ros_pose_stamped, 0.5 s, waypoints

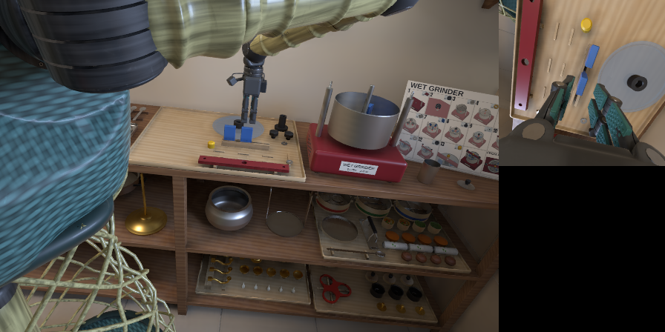R 711 43 133, 0 0 -100, 79 62 0, 36. Base. Camera -118 -574 581, 69 49 -54, 63 -77 10
pose: {position: {x: 0.7110, y: 0.0431, z: 0.1329}, orientation: {x: -0.437, y: -0.899, z: 0.001, w: 0.001}}
gripper: {position: 0.0364}
base: {forward: 0.0000, left: 0.0000, turn_left: 0.000}

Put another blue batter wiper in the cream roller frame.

pose: {position: {x: 0.7108, y: 0.0431, z: 0.0792}, orientation: {x: -0.447, y: -0.894, z: 0.001, w: 0.001}}
